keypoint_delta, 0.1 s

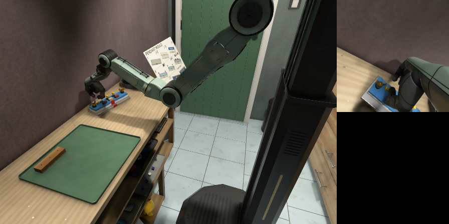R -391 512 956, 1 100 2, -85 0 52, 9, tips 22 36 129, 24 77 131, 8 52 89, -13 48 80. Base. Camera 585, -1 54 84, 100 2 0

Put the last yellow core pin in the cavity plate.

R501500500501500491496500499t500500500i500500500m500500500r500500500 B500500500
